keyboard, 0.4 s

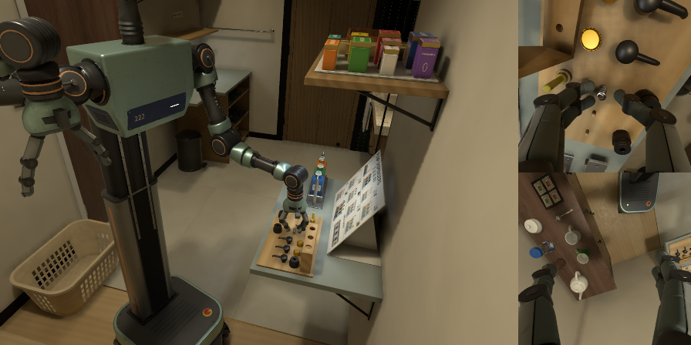R -358 332 553, 0 100 0, 57 0 82, 126, tips 0 -75 146, 12 74 147, -12 74 147. L 159 845 1018, 5 100 0, -100 5 0, 24, tips 0 21 146, 12 -20 147, -12 -20 147. Base. Camera 882, 1 51 86, 100 -3 0

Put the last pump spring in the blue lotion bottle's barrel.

L> x13 thumb 0 -7 0 index 0 7 0 middle 0 9 0
